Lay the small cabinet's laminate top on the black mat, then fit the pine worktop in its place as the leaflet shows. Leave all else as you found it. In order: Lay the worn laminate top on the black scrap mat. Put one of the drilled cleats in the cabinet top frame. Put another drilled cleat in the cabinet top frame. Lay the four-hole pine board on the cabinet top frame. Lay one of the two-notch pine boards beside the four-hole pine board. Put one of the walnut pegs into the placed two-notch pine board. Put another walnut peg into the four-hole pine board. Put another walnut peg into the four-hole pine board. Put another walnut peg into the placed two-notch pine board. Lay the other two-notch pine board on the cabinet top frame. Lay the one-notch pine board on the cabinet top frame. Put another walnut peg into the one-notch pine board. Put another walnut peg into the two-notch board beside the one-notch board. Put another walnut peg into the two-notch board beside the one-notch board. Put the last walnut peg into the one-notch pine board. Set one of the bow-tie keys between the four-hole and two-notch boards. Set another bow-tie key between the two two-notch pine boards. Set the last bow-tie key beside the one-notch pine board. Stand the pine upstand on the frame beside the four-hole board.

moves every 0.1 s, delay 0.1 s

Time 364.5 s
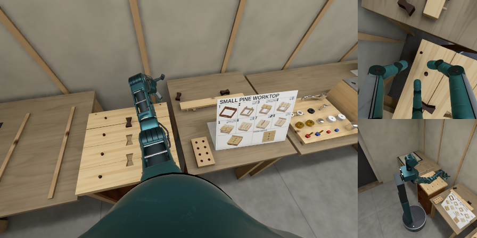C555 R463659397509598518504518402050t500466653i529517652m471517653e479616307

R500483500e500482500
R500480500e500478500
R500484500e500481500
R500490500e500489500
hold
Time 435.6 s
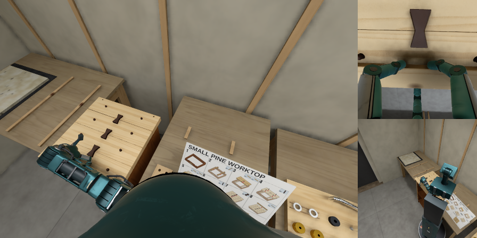C555 R380682310498600500564501423066t500462651i529517650m454527653e452630267

Rt500479502i522513502m494503500
Rt500484501i519511501m492504500
Rt500493500i512507500
Rt500499500i508505500m498501500
hold
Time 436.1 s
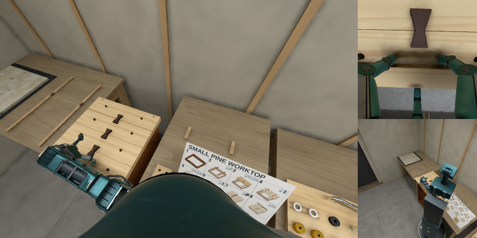C555 R380682310498600500564501423104t500439653i552530653m448530653e452630267

hold
hold
R501488500i500500499
R501473500
R500462500i497499500
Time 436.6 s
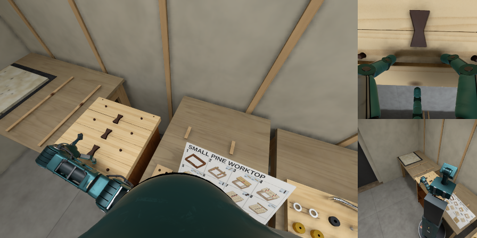C555 R380679309498600499564501423106t500440653i555532652m447530653e452630267

R500459500
R499466500i498499501
R499479500t500501500i497498501m502499500
R500488500t500507500i493496500m507496500
R500493500t500511500i490494500m510494500
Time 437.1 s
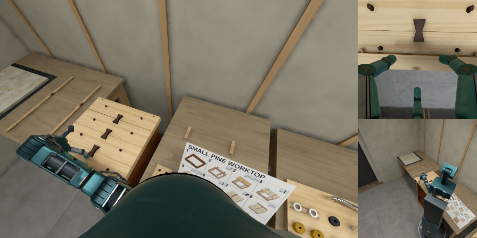C555 R380662309497600500564501423103t500441653i552530653m448530653e449627269

Ri490494500m510494500
Rt500506500i490494500m510494500
Rt500505500i490494500m510494500
Rt500510500i489494500m510494500
Rt500512500i490494500m510494500
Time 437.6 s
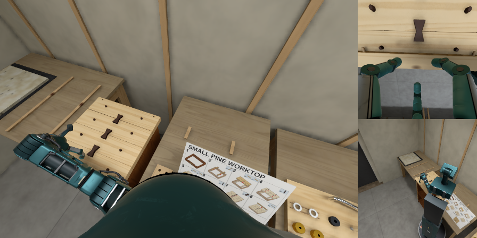C555 R380661309498600499564501423070t500454653i536521653m464521653e448627269

Rt500512500i495497500m505497500 B497500502
Rt500506500i496498500m504498500 B490500508
Rt500504499i494497499m505497499 B480500518
Ri499499500m501499500 B471499530
B463498541
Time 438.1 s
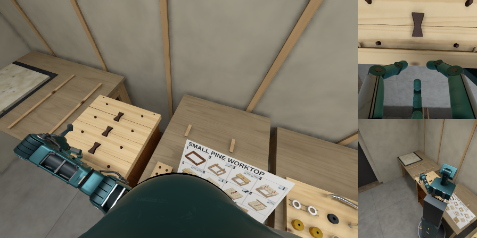C555 R380661309498600499564501423046t500467652i527515652m473515652e448627269

R499499495 B455497547
B448496551
B441496555
B437495556
B434494558
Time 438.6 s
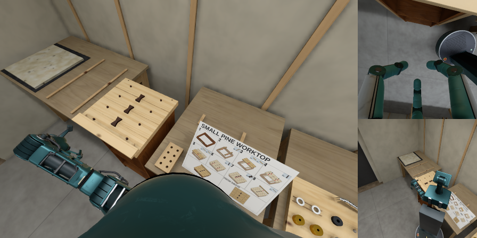C555 R380661309498600499564501423047t500468652i528516653m472516653e449627272

B431494559
B430494556
B431494554
R501499500 B433495551
B436495547
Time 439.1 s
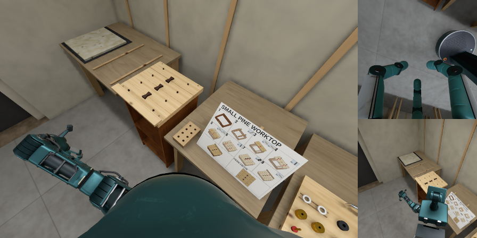C555 R380661309498600500564501423047t500468652i528516653m472516653e449627274

B441496544
B447496539
R501500502 B454497533
B461497527
B469498521
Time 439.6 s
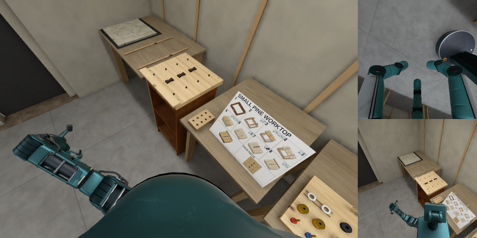C555 R380661310498600500564501423047t500468652i528516653m472516653e449627272

R501501503 B478498513
B488498505
R501501504 B498498501
B506498504
B514499513
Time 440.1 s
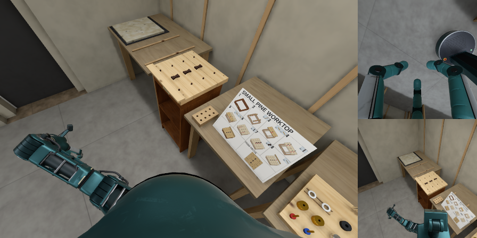C555 R380661310498600500564501423047t500468652i528516653m472516653e448627269

B522499523
R499500500 B529499530
B536500538
B543501545
R499501501 B549502549
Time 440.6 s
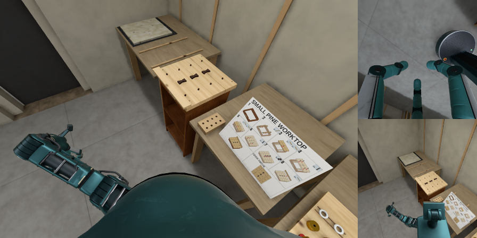C555 R380661310498600500564501423047t500468652i528516653m472516653e449627268

B555503552
B560504554
B564504555
B566505555
B569506557
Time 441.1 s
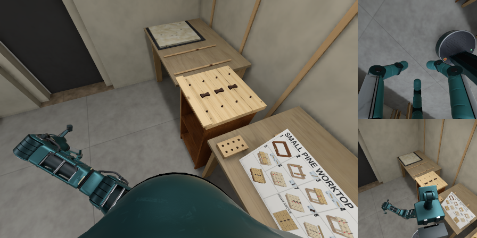C555 R380661309498600500564501423047t500468652i528516653m472516653e449627266

B571506556
B572506553
B571506551
B570505549
B567505545
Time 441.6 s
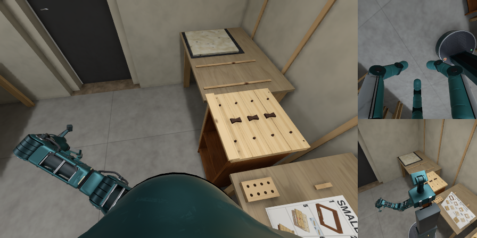C555 R380661309498600499564501423047t500468652i528516653m472516653e449627266

B564505544
B561504541
R500500499 B556504536
B550503533
B545503528
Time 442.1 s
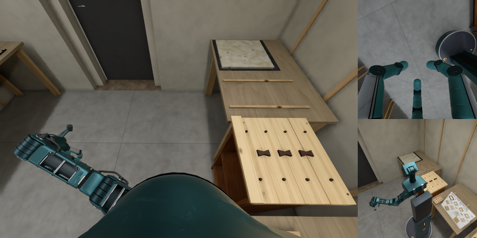C555 R380661309498600499564501423047t500468652i528516653m472516653e449627266

B538502523
B531502518
R501499499 B523502512
B516501506
B507501501
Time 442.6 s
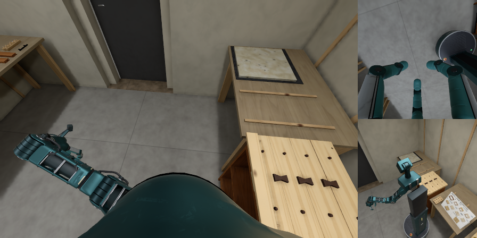C555 R380661309498600499564501423047t500468652i528516653m472516653e449627267

hold
hold
hold
hold
hold
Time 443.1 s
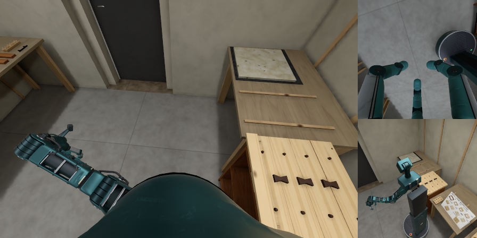C555 R380661310498600500564501423047t500468652i528516653m472516653e448627270

hold
hold
hold
R500500499 B500500500
R500506500e500506500
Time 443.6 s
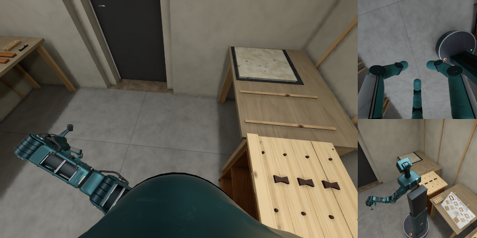C555 R380661309498600499564501423047t500468652i528516653m472516653e448627269

R500514501e500514500
R500520501e500520500
R500520500e500521500
R500516500e500518500
R500508500
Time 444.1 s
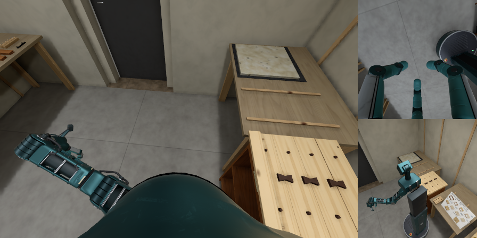C555 R380661309498600499564501423047t500468652i528516653m472516653e448626269

hold
hold
hold
hold
R513502499503504498500
R527504499507508495500
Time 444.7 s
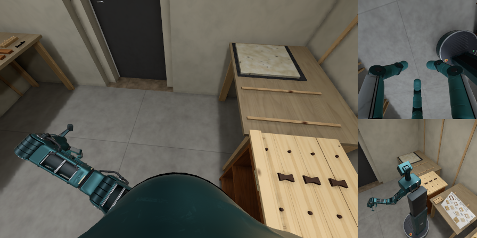C555 R380661310498600499564501423047t500468652i528516653m472516653e448627269

R539505498510511493500
R548506498512514491500
R552507498514515490500
R552507498514516490500
R553507498514516491500
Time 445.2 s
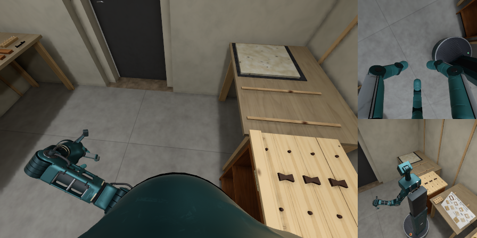C555 R402664309512598518547510412047t500468652i528516653m472516653e459637261

R553507498513515491500
R553507498513515490500
R553506498514515490500
R553506498514515490500
R553507498513515491500
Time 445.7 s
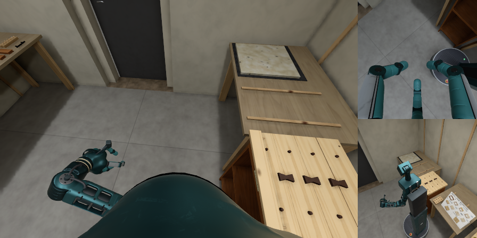C555 R432667309535587535523528407048t500468652i528516653m472516653e474645252

R552507498513515491500
R552506498514515491500
R553506498514514491500
R553506498513514491500
R553506498513514491500
